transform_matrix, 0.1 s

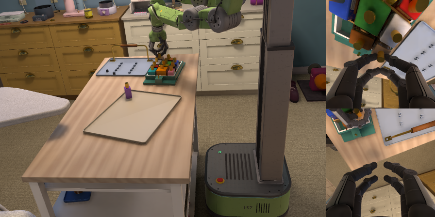R 483 -402 205, 0 0 -100, 94 -34 -1, 14, tips 18 -15 146, 18 15 147, -18 15 146, -18 -15 146. L 476 -239 90, 10 -25 -96, 93 38 0, 11, tips 18 13 145, 18 -13 145, -18 -6 143, -18 5 143. Base. Camera 136 1559 768, 17 -85 -49, -99 -14 -9
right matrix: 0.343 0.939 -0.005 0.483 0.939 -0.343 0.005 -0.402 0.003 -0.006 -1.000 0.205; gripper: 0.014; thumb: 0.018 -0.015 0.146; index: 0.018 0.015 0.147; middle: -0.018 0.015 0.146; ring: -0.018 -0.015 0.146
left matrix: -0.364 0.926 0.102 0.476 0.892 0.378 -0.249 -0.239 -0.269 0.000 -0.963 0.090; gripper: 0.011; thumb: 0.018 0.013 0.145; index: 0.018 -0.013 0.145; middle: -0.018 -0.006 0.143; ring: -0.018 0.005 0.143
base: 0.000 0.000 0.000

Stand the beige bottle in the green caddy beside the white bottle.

right thumb: 0.018 -0.014 0.146; middle: -0.018 0.014 0.147
left matrix: -0.365 0.925 0.102 0.476 0.891 0.379 -0.249 -0.238 -0.269 0.000 -0.963 0.090; gripper: 0.000; thumb: 0.018 0.012 0.145; index: 0.019 -0.012 0.145; middle: -0.018 -0.005 0.142; ring: -0.018 0.004 0.142
